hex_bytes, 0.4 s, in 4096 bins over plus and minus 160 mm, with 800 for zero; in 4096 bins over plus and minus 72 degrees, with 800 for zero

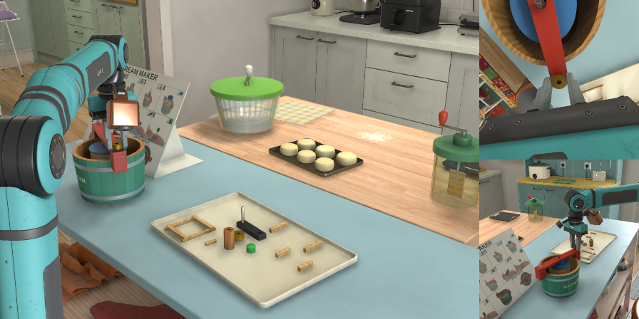R -312 510 1361, 0 100 0, 90 0 43, 27. Camera 691, 0 38 92, 100 1 0

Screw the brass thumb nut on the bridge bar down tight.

7FC7FE8038008008B4C98
